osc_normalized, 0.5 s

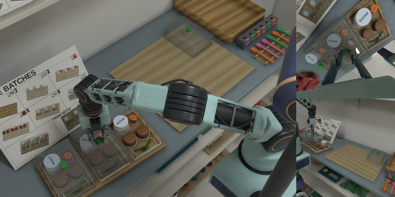R 467 328 126, 0 -1 -100, -47 -88 0, 26. Base. Camera -168 673 1251, 46 -42 -79, -67 -74 0

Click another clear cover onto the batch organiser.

[0.001, 0.002, -0.103, 0.000, 0.000, -0.014, 0.74, 0.000, 0.000, 0.000]
